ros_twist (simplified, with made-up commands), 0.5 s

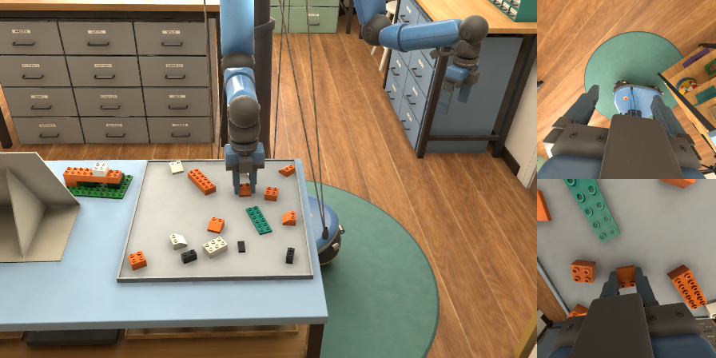R 363 -429 887, 0 0 -100, -56 -83 0, 31. L 551 217 983, 0 0 -100, 0 -100 0, 94. Base. Camera 1158 -1092 1698, -58 55 -60, 67 74 2

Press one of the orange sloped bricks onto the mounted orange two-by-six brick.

right_twist: {linear: {x: -0.006, y: -0.005, z: 0.051}, angular: {x: 0.00, y: 0.00, z: 0.01}}
right_gripper: {position: 0.021}
left_twist: {linear: {x: 0.000, y: 0.000, z: 0.000}, angular: {x: 0.00, y: 0.00, z: 0.00}}
left_gripper: {position: 0.094}
cmd_vel: {linear: {x: 0.000, y: 0.000}, angular: {z: 0.000}}
